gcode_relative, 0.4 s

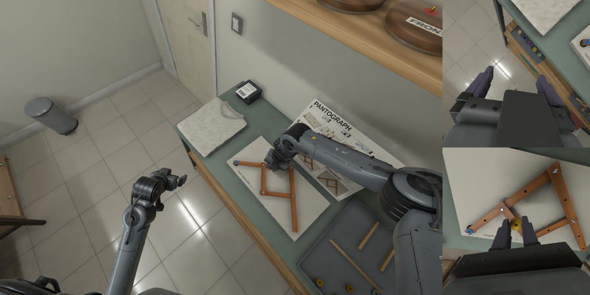R 525 -159 103, 0 1 -100, -31 -95 0, 26. L 369 261 158, 47 2 -88, 1 -100 -2, 94. Base. Camera 220 14 860, 42 10 -90, 23 -97 0

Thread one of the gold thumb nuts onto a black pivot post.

T1 G91 G1 X22.9 Y20.3 Z-1.0 A0.1 B0.1 C9.8 S0.4
